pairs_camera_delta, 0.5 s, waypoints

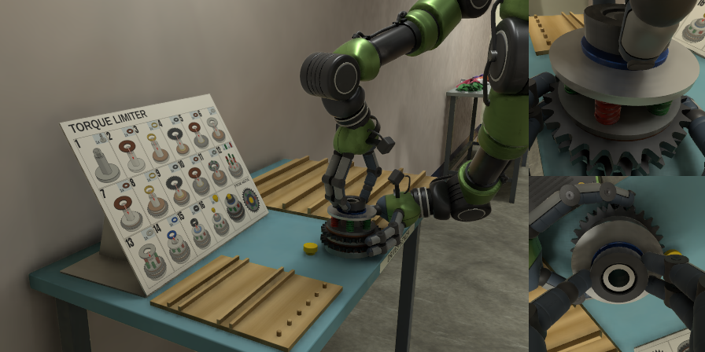R 162 41 919, 0 96 28, -80 17 -58, 41, tips 0 -29 145, 12 29 147, -12 30 146. L 165 107 940, -85 37 -37, -47 -24 85, 101, tips 0 59 146, 12 -60 147, -12 -58 147. Base. Camera 392, 0 -96 -28

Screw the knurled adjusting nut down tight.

R: position x=+0 y=+1 z=-1 rotation rx=-0.1 ry=+61.4 rz=+17.4 grip=-15 thumb thumb_x=+0 thumb_y=+14 thumb_z=-3 index index_x=+0 index_y=-12 index_z=-3 middle middle_x=+0 middle_y=-13 middle_z=-2 | L: position x=+0 y=+0 z=-1 rotation rx=-0.1 ry=-0.1 rz=+0.0 grip=-15 thumb thumb_x=+0 thumb_y=-16 thumb_z=+2 index index_x=+0 index_y=+13 index_z=+1 middle middle_x=+0 middle_y=+11 middle_z=+1 | base forward=+0 left=+0 turn_left=+0.0
